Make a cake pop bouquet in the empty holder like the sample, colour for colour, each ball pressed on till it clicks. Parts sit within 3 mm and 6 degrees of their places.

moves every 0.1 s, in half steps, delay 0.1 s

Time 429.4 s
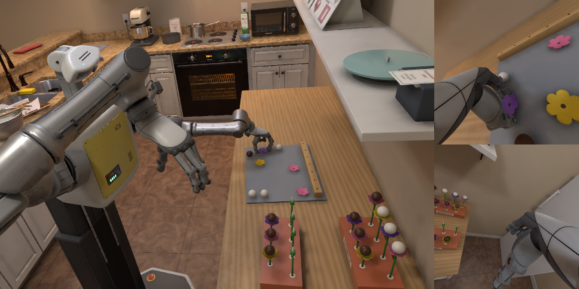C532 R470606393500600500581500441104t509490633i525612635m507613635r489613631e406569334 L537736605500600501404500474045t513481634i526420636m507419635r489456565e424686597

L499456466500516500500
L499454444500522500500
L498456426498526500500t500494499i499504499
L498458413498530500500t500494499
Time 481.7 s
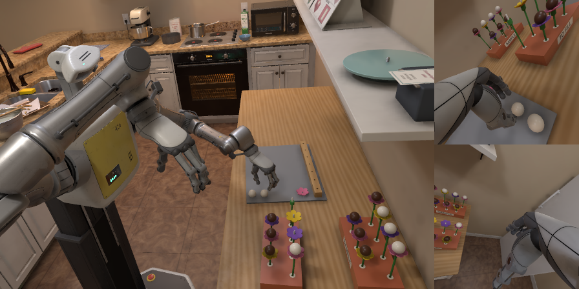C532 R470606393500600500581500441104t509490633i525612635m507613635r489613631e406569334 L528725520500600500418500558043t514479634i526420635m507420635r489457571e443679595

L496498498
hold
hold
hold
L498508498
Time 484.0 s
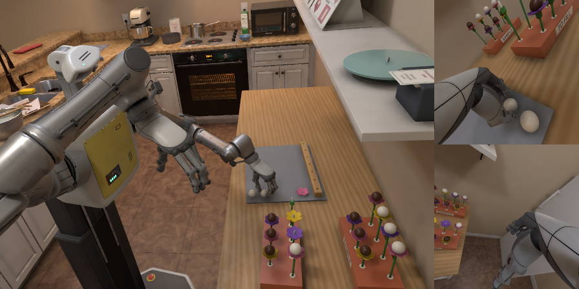C532 R470606393500600500581500441104t509490633i525612635m507613635r489613631e406569334 L528734520500600500418500558025t515471634i526430636m507429635r489457571e441684593

Lt500499499i499502499m499500500
Lt501491498i499505499m500501499
Lt501485497i499507498m500503498r500500497
Lt501486497m500505498
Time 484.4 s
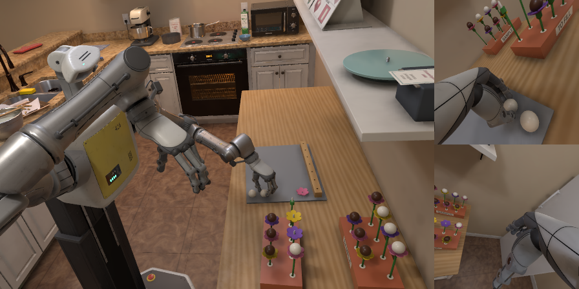C532 R470606393500600500581500441104t509490633i525612635m507613635r489613631e406569334 L528734520500600500418500558024t515471634i525431636m507430635r489457571e441684593

Lt501488497i499507498r500500497
Lt501489497i499508498m500505498r500500497
Lt501489497r500500497
Lt501488497i499508498r500499497
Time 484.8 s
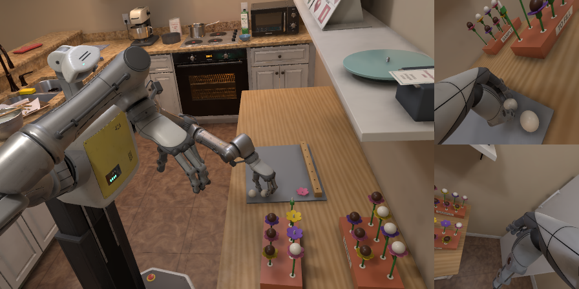C532 R470606393500600500581500441104t509490633i525612635m507613635r489613631e406569334 L528734520500600500418500558021t515469634i525432636m507431634r489457566e441684593

L498490500t501488497r500499497
L498474500t501487497i499509498m499505499r500499497
L499458488t501487497r500499497
L503446468t501486496i499509497m500506498
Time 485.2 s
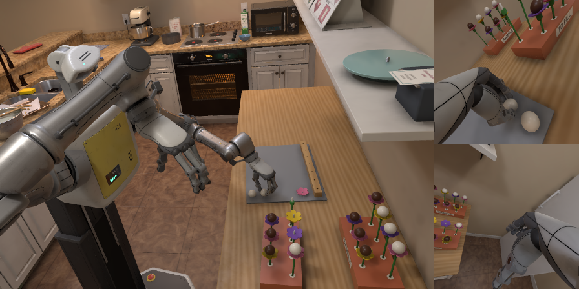C532 R470606393500600500581500441104t509490633i525612635m507613635r489613631e406569334 L528732520500600500418500558021t515468634i526432636m507431634r489456563e442683593

L505440448500498500500t501486496r500499498
L506438432t501486496i498509497r500498499
L509436422500498500500t501484496i498509497
L509434416500496500500t501484495m499506497
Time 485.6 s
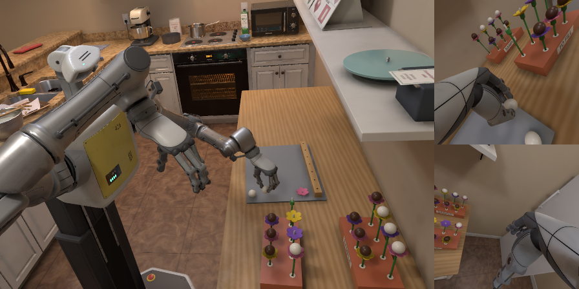C532 R470606393500600500580500441104t509490633i525612635m507613635r489613631e406569334 L529718508500600500417500556020t515468634i526433635m507432635r489454560e453683586

L510434413t501484495i498510497
L510434411500498500500t501484495
L510432411500498500500t501484496m500506498
L510432409498496500500t501484496
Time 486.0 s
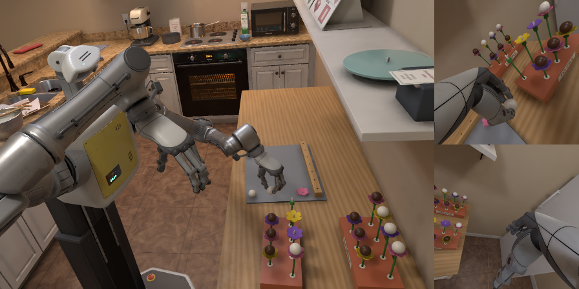C532 R470606393500600500581500441104t509490633i525612635m507613635r489613631e406569334 L532704489500600501416500555019t516468634i526433635m506432634r489453560e469683571

L510434411t501484496
L510436409500498500500t501484495
L510440407500498500500t501484495
L511448403500496500500t501484495
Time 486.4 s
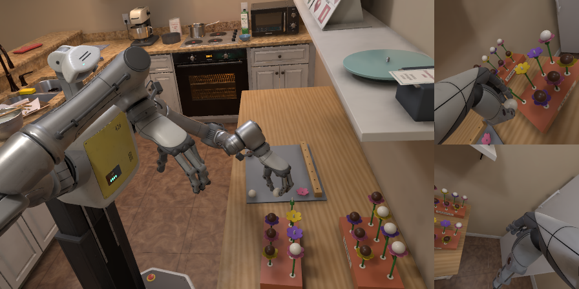C532 R470606393500600500580500441104t509490633i525612635m507613635r489613631e406569334 L535691469500600500415500553019t516468634i526432636m507432635r489453560e483679552

L511460399t501485496
L511470395498498498500t501485496
L511482397498498498500t500485496
L511494399t500485495
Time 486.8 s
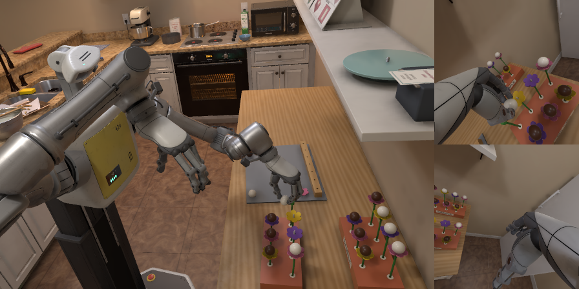C532 R470606393500600500580500441104t509490633i525612635m507613635r489613631e406569334 L539683446500600500414500551019t516468634i526433636m507432635r489453560e491674530

L509502415498498498500t500484495
L507506438t500484495
L503504464t500485496
L499502488t500485496
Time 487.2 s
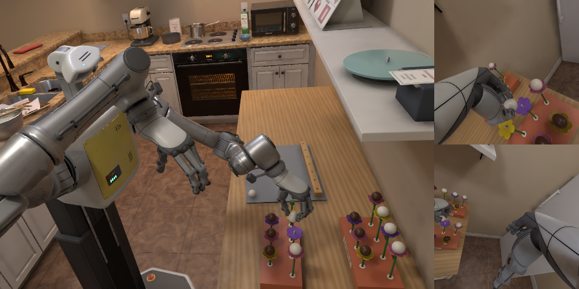C532 R470606392500600500581500441104t509490633i525612635m507613635r489613631e406569334 L541684429500600500413500550019t516468634i526433636m507432635r489453560e493672517

Lt500485496
Lt500484495
Lt500484495
Lt500484495
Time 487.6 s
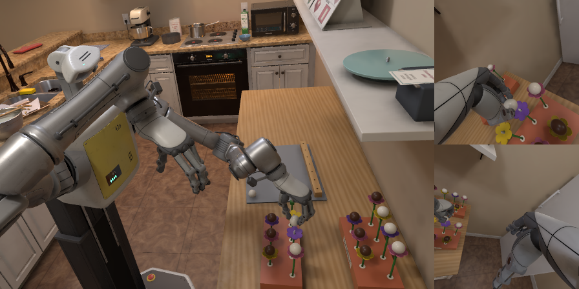C532 R470606393500600500581500441104t509490633i525612635m507613635r489613631e406569334 L541684428501600500413501550019t516468634i525433636m507432635r489453560e493672517

Lt500484495
L499498506t500485495
Lt500485495
Lt500485496
